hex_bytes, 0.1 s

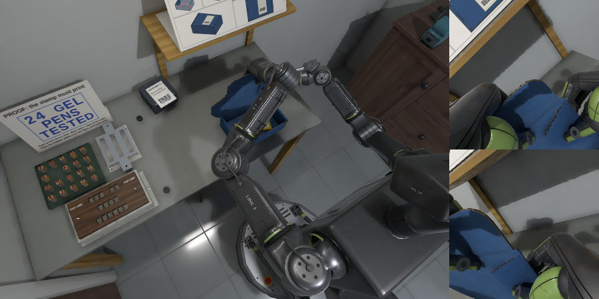R 194 778 619, -78 42 -46, -51 0 86, 2, tips 15 33 123, 21 50 125, 5 51 125, -12 51 122, -28 51 110. L 161 717 597, -8 99 15, 39 17 -90, 0, tips 15 -39 123, 20 -52 125, 3 -50 125, -12 -48 122, -28 -48 109. Base. Camera 1668, 5 91 40, 100 -6 0

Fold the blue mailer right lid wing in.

800800800800800800FF67E975984F8068718447FC8458327F682B81A7FB8147FF800800800800800800FFF800800800800800800800800800800800800800800800800800800
